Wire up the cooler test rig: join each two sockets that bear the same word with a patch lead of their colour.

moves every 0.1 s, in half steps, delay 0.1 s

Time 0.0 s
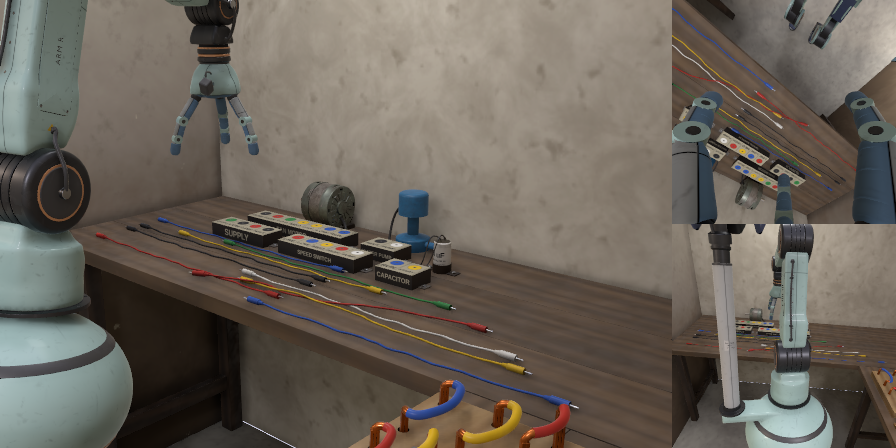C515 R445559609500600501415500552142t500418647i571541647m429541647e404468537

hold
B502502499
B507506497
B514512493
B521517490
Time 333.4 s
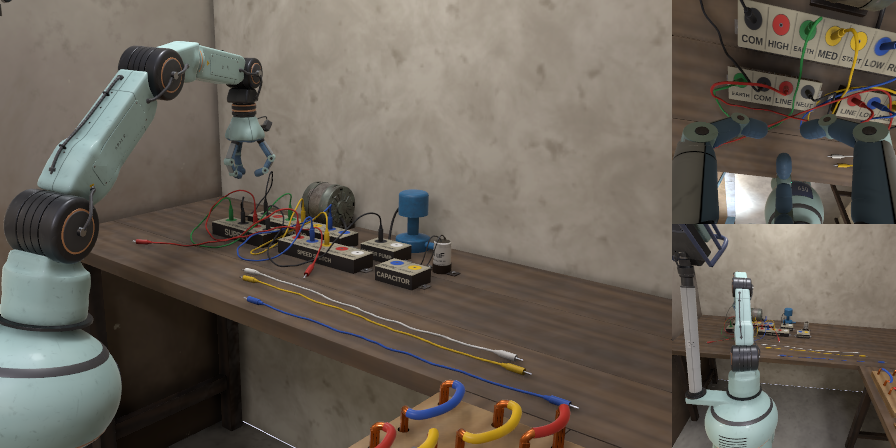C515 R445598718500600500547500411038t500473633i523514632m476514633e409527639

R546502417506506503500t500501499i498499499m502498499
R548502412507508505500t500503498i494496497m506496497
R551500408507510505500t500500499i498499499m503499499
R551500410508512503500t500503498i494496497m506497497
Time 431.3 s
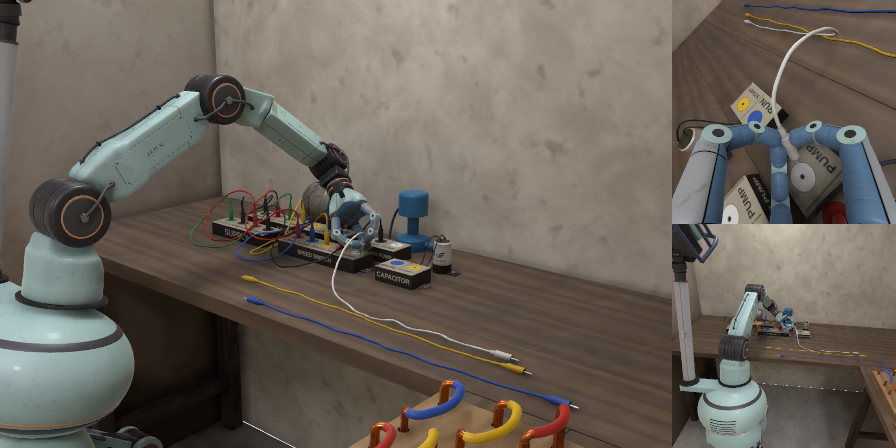C515 R515625657533560427433569527007t500489630i511508632m490499629e437543654

hold
hold
hold
R499500504
R497500508
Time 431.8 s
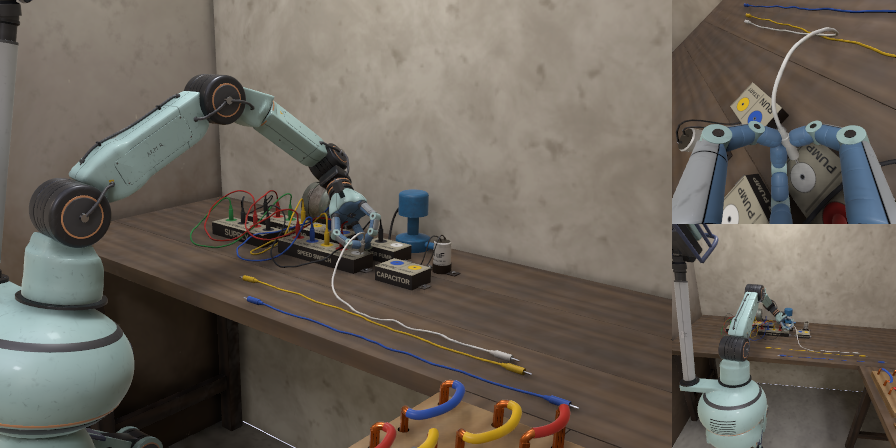C515 R515625657533560427433569527007t500489630i511508632m490499629e437543654

R495500509
R494500511
R497502510
R499502508
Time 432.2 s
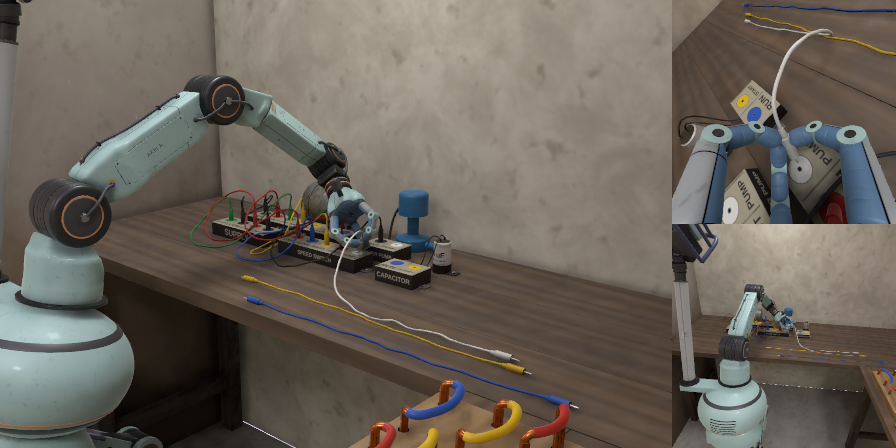C515 R514624659533560427433569527007t500489630i511508632m490499629e437543655

R499502506
R499504506
R499506504
R499504504
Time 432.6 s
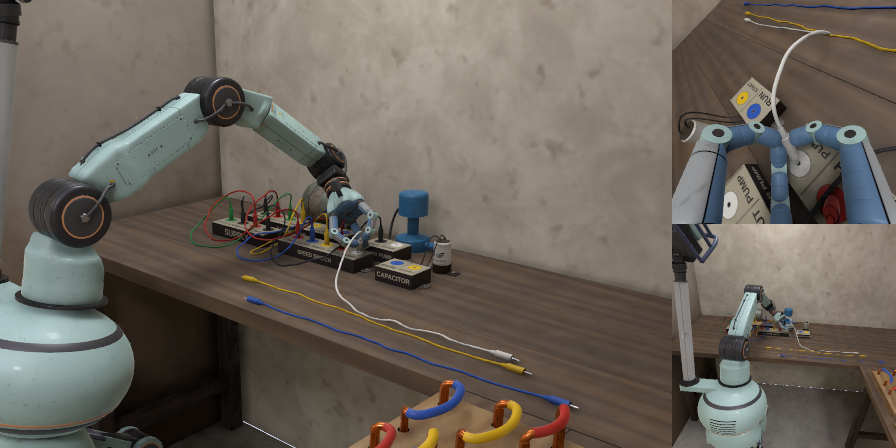C515 R514625661533560427432569526007t500489630i511508632m490499629e437544656

R499500506499502504500
R499500510499504508500
R498500512501506508500
R496498514501506508500
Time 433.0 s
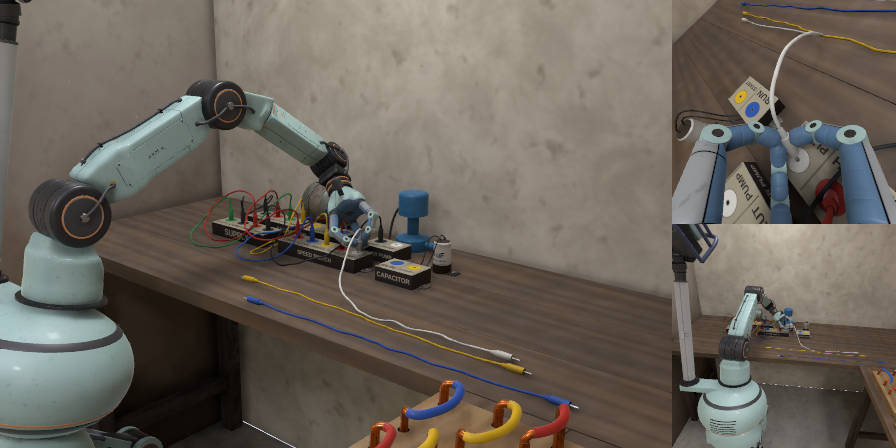C515 R514625662529561426431567527007t500488630i511508632m491498630e438546657

R496498516501508508500
R498500518501508506500
R498502516501508504500
R496504514501508504500
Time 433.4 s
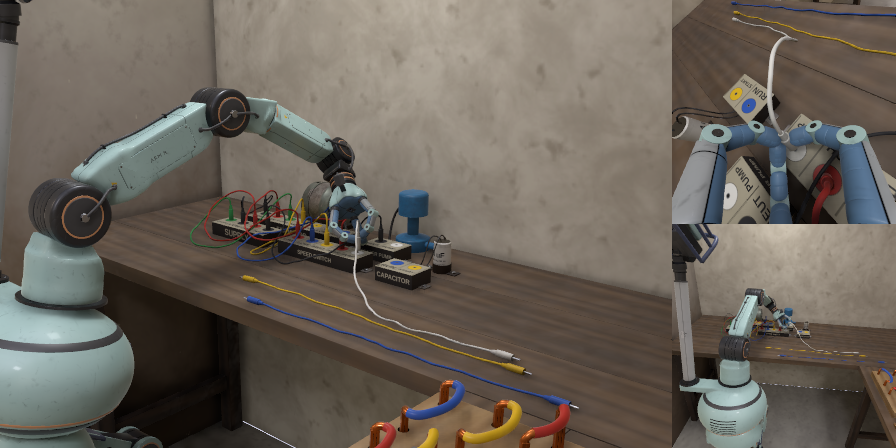C515 R513624665522563425429563532007t500488630i511508632m491498629e439550658

R496504512502508502500
R499504508502506500500
hold
hold
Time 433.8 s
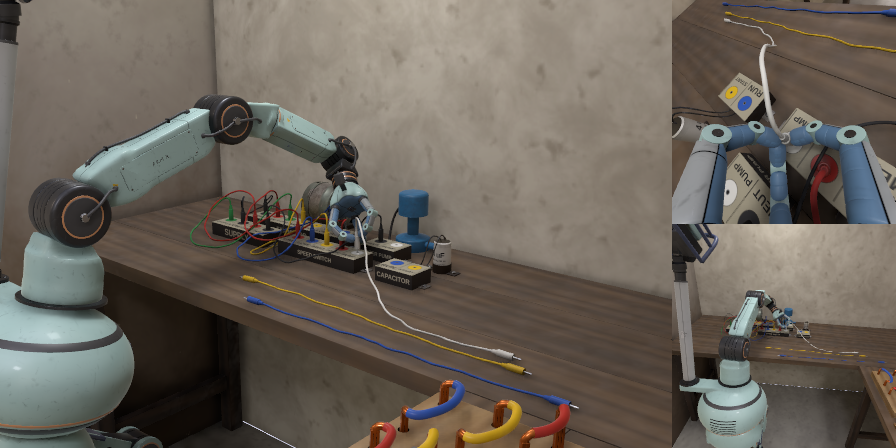C515 R512624667518564425430562536007t500489629i511509632m491497629e440554659

hold
hold
hold
R500506500
R502508498
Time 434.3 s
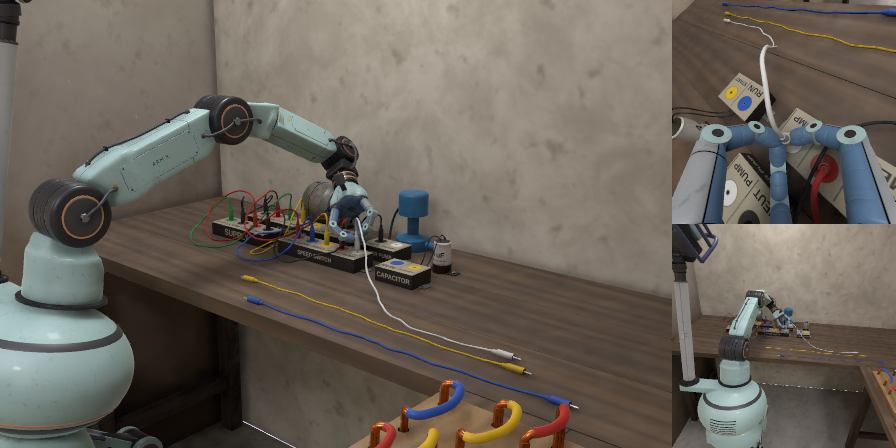C515 R512624667518564425430562536007t500489629i511509632m491497629e440554659

R502510498
R500510500
R500508500
R500510500
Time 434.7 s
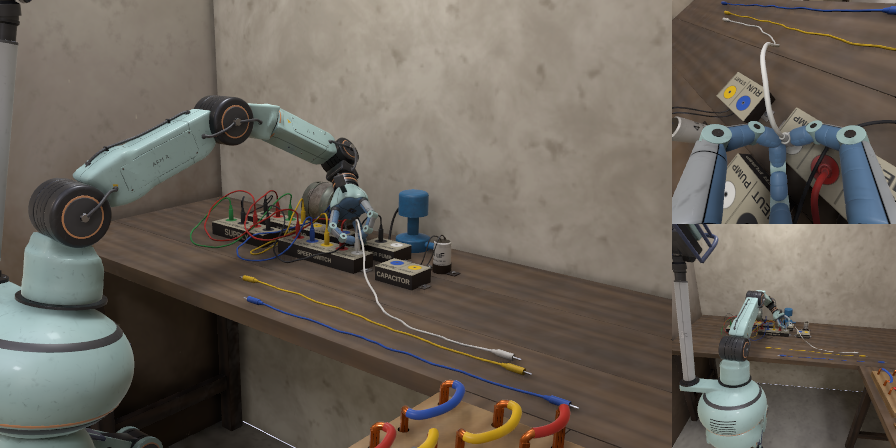C515 R512625666518564425430562536007t500489629i511509632m491497629e441554659

hold
hold
R502506500t500506498m509500495
R502504500502500500500t500503499i491493493m506502497
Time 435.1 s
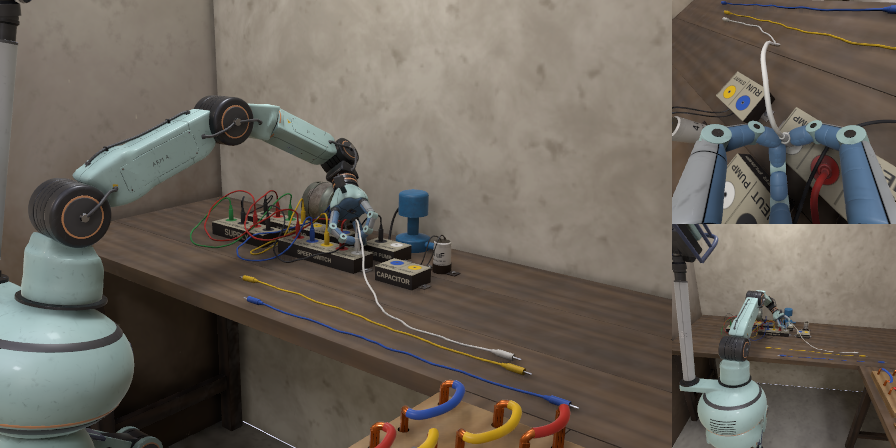C515 R512625666518564425430562536007t500489629i511508632m491497629e441555659

R500500500516500504500t500499502i498497498m499506502
R498496498531502506500t500496503i502500500m494509503
R498492498541502508500t500495503i503500500m494510503
R499490496547502511500i503500500m495510503
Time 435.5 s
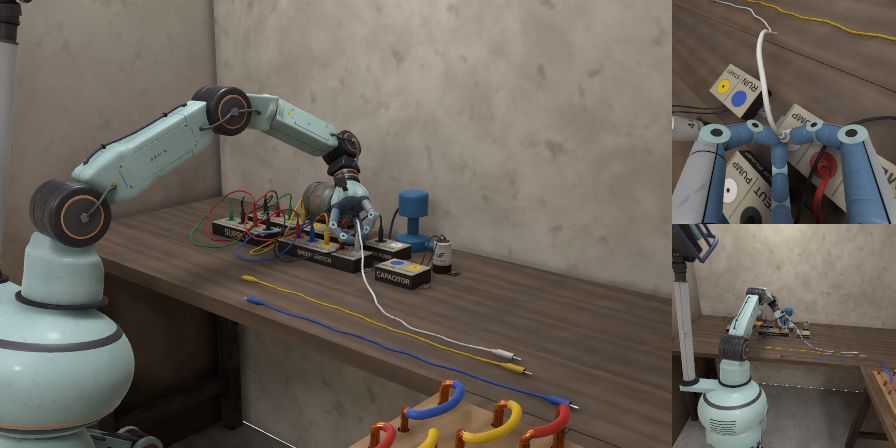C515 R512625666515575436428553545012t500486632i513508633m488503631e440549656

R499486496553502511500i502500500m498505501
R499486496555502512500m500502500
R496488497553502511500m501499500
R498490498551502511500t500501500
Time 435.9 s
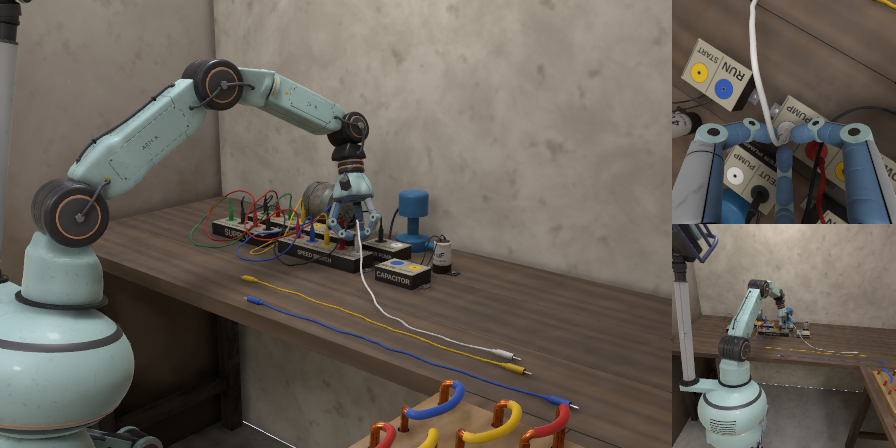C515 R512623667507595469426526562018t500483633i515508633m485509633e438535645

R500492498545502510500
R502496500537502507500
R500500500522500505500
R500500500
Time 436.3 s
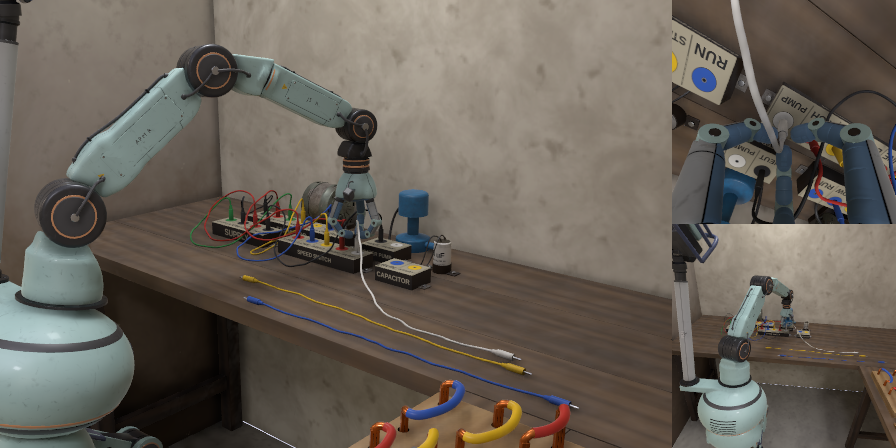C515 R512622667501600499426502567017t500484633i515508633m486508633e437527636

hold
hold
hold
R502500498t500505500i496498500m504498500
R502502498
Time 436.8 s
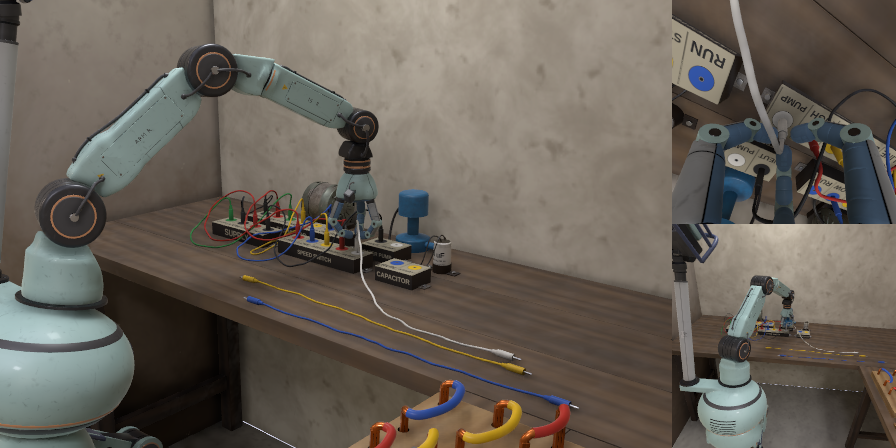C515 R512622667500600500425500567016t500484633i515508633m486508633e437527635

R502502498t500505500i496498500m504497500
Rt500502498i497499498m503498498
Rt500507495i491495493m510495493
Rt500508495i489494492m511494492
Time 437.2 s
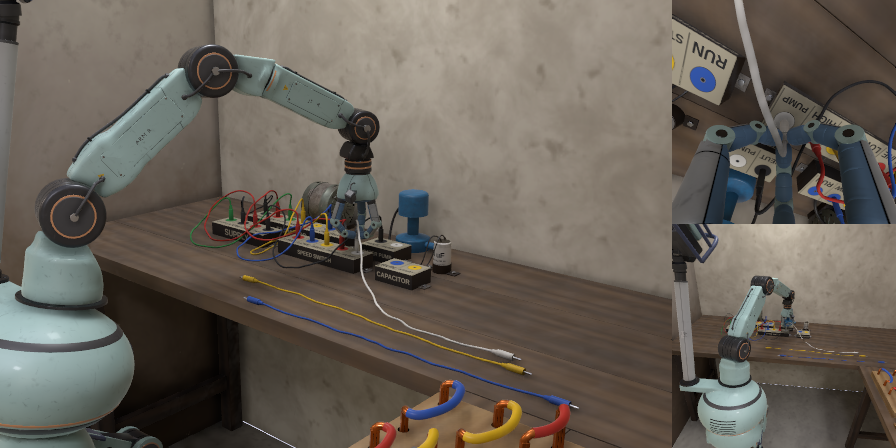C515 R512622667500600500425500567005t500490632i510506632m491505632e438527635

R500504500
R500510500
R500516500i491494494
R500522500
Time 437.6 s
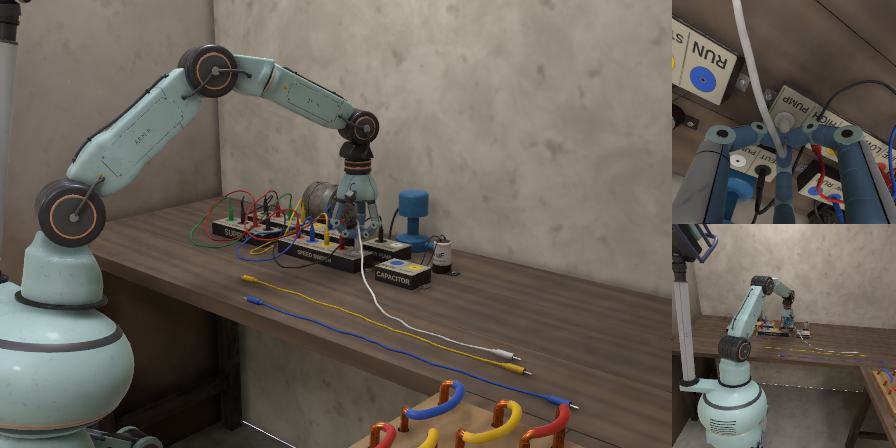C515 R512623667500600500425500567003t500491631i509506631m492505631e438527635

R500524500i491495494m508495494
R500526500t500506497
R498524500i492495495m508495495
R498528500t500506496i491494494m509495494
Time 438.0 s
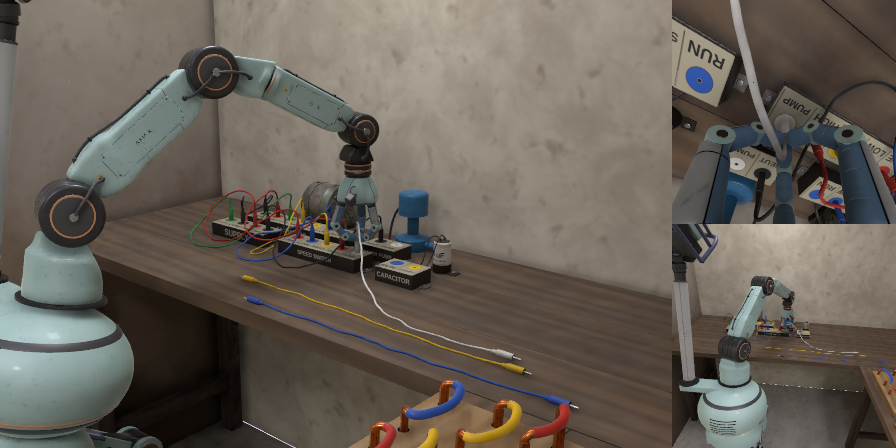C515 R512624667501600500425500567004t500491631i509506631m492505630e438528635

R498528500t500508496i489493493m511494493
R498528500t500510495i486492491m513492491
Rt500512493i484490488m516491488
Ri483490487m517490487
R498526500
R498516500
R498504500
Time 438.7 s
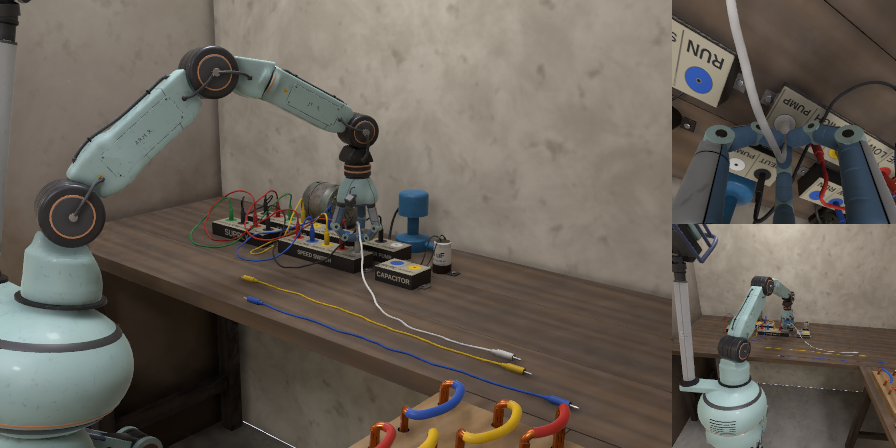C515 R512624667501600500425501567004t500491630i510506630m492505630e438528635

R498500500
R498496500i484491487m515491487
R500496500t500510493i487492489m513493489
Rt500508495i489494492m511494492
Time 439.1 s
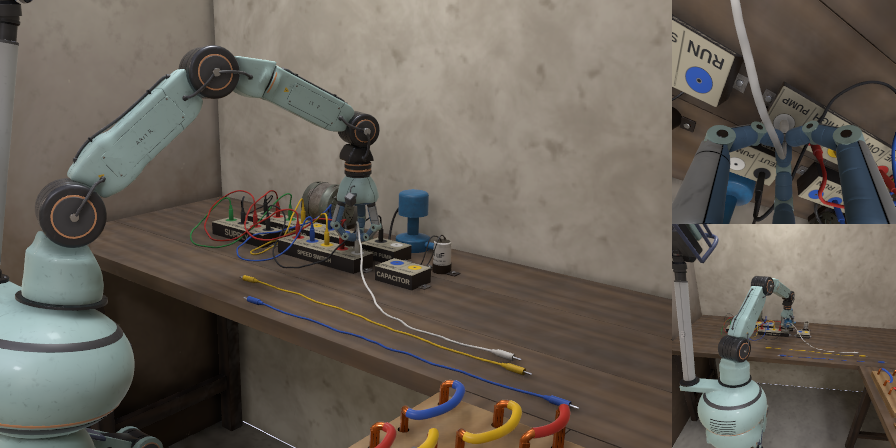C515 R512624667500600500425500567003t500491632i509506632m492504632e438528635

R500498500t500506496i492495494m508496494
Rt500504497i494496496m506497496
Rt500503498i495497497m505497497
Rt500498499i500499498m500500498
Rt500489500i508504500m491506500
Rt500482502i514508500m485509500
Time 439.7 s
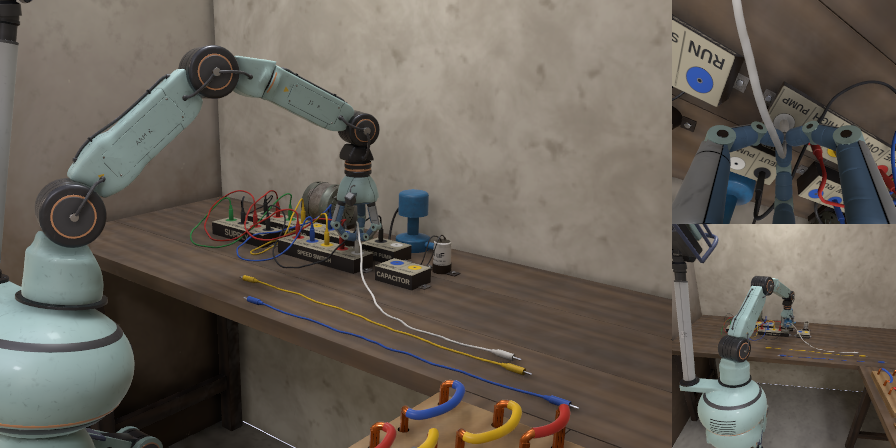C515 R512624667500600500425500567004t500490632i509505632m492504632e438528635

Rt500485501i514508501m485509501
Ri509505501m491505501
hold
hold
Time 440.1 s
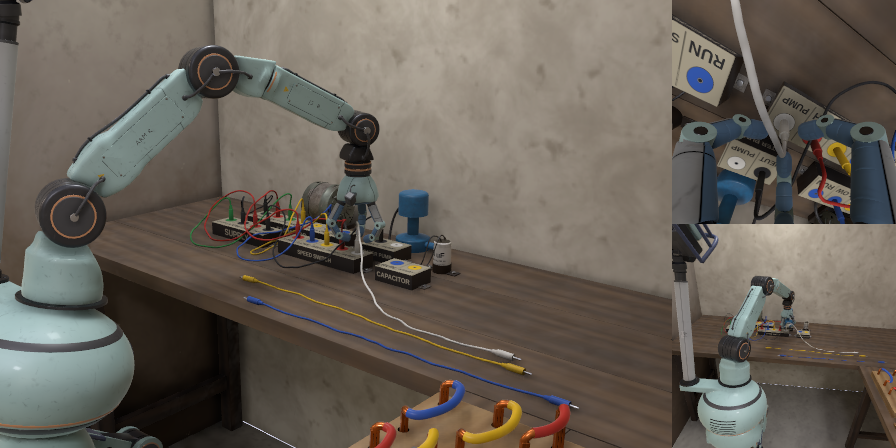C515 R512624667500600500425500567037t500473633i523513632m477513632e438528635

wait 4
R500498500
R500492500
R500484500
R500470500
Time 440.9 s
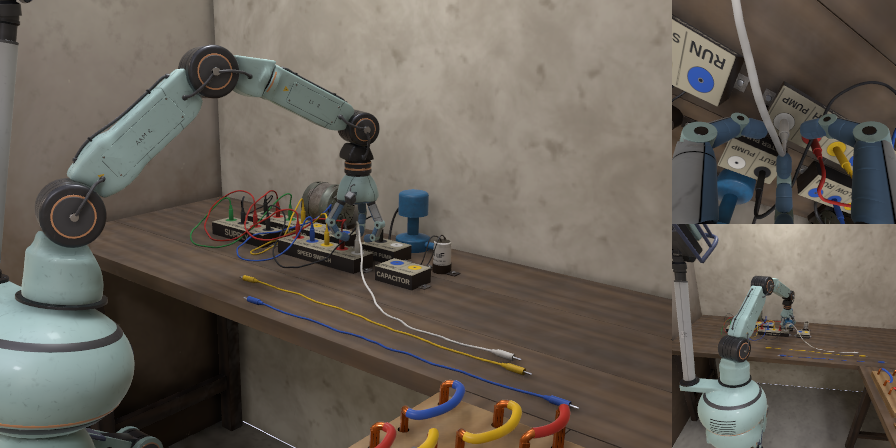C515 R512623667500600500425500567039t500472633i524514633m476514632e438528635

R498458498
R497448495
R495440493
R491438491
